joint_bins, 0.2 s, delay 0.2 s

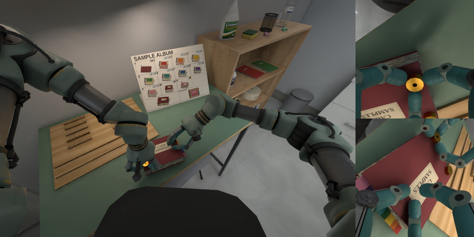R joints 71 28 -85 93 -81 68 156, 427 43 65, -33 70 -64, 64 66 39, 16, tips 0 -15 146, 14 8 147, -14 8 147. L joints 110 27 -131 135 -118 65 -145, 337 139 47, 0 1 -100, -60 80 1, 23, tips 0 20 131, 17 -10 131, -17 -10 131. Torso joints 405. Base. Camera 105 4 561, 68 4 -73, 5 -100 0

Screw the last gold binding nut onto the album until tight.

128 128 128 128 128 128 128 40 128 128 128 128 128 128 128 128 128 128 128 128 128 128 128 129 53 128 128 128 128 128 128 127 127 128 128 128 128 128
